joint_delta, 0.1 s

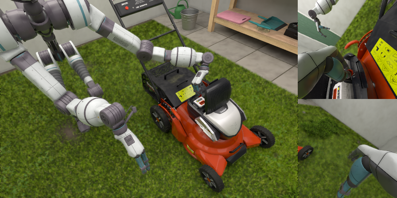R joints 67 -14 -20 86 -17 -81 20, 855 99 551, 0 0 -100, 100 0 0, 119, tips 21 -14 152, 30 130 154, 6 130 155. L joints 59 38 36 44 63 -97 -137, 625 745 397, 41 -3 -91, -18 98 -12, 0, tips 21 -48 153, 25 -69 154, 9 -56 79. Torso joints 203. Camera 1232 -2 1334, -61 32 -72, 54 83 -9

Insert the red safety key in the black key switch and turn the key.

L501500499497499503498501t502489497i502511496m500500500
